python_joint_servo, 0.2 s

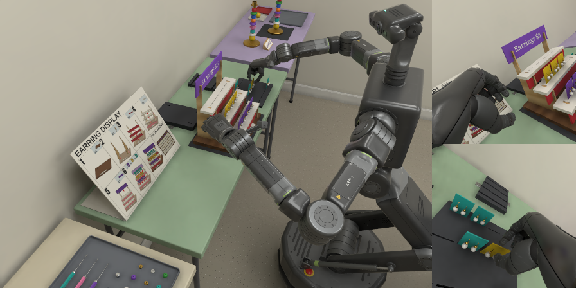R joints 86 59 -91 89 -129 45 -129, 626 -343 67, 17 1 -98, 98 -5 17, 8, tips 15 30 124, 16 63 126, 7 44 75, -10 40 66, -22 39 60. L joints 39 75 -23 109 106 -39 -8, 509 291 224, 30 -48 -82, -78 37 -50, 30, tips 15 -25 125, 21 -70 126, 4 -69 125, -13 -70 121, -28 -72 109. Torso joints 242. Base. Camera 106 1131 977, 34 -68 -66, -89 -45 0
right.servo_j([1.499, 1.023, -1.583, 1.555, -2.245, 0.779, -2.252])
right.gripper.move(0.008)
right.move_thumb(0.015, 0.030, 0.124)
right.move_index(0.016, 0.063, 0.126)
right.move_middle(0.007, 0.044, 0.075)
right.move_ring(-0.010, 0.040, 0.066)
right.move_little(-0.022, 0.039, 0.060)
left.servo_j([0.679, 1.313, -0.396, 1.894, 1.845, -0.685, -0.141])
left.gripper.move(0.030)
left.move_thumb(0.015, -0.025, 0.125)
left.move_index(0.021, -0.070, 0.126)
left.move_middle(0.004, -0.069, 0.125)
left.move_ring(-0.013, -0.070, 0.121)
left.move_little(-0.028, -0.072, 0.109)
torso.move(0.242)
base.move(0.000, 0.000, 0.000)

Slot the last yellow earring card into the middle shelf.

right.servo_j([1.493, 1.019, -1.583, 1.551, -2.254, 0.775, -2.246])
right.move_index(0.015, 0.063, 0.126)
right.move_little(-0.021, 0.040, 0.059)
left.gripper.move(0.031)
left.move_thumb(0.015, -0.024, 0.125)
left.move_index(0.021, -0.070, 0.125)
left.move_middle(0.004, -0.070, 0.125)
left.move_little(-0.027, -0.072, 0.109)
